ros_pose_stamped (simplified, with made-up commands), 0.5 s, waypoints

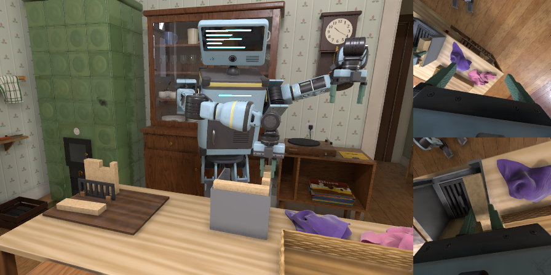R 524 55 197, 1 1 -100, 38 92 1, 28. L 438 397 475, 0 0 -100, 0 100 0, 110. Base. Camera 1394 -277 543, -97 10 -22, 10 99 2
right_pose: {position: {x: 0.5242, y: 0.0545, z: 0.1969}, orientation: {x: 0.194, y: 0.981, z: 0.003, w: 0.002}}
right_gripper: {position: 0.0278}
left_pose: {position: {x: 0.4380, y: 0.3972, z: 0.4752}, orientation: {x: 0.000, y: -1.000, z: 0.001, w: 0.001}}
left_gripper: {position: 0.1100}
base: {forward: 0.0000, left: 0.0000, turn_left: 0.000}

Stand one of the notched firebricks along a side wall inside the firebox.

right_pose: {position: {x: 0.5230, y: 0.0550, z: 0.1822}, orientation: {x: 0.193, y: 0.981, z: 0.001, w: -0.001}}
right_gripper: {position: 0.0002}
left_pose: {position: {x: 0.4375, y: 0.3973, z: 0.4759}, orientation: {x: 0.000, y: -1.000, z: 0.000, w: 0.000}}
base: {forward: 0.0004, left: 0.0005, turn_left: 0.000}
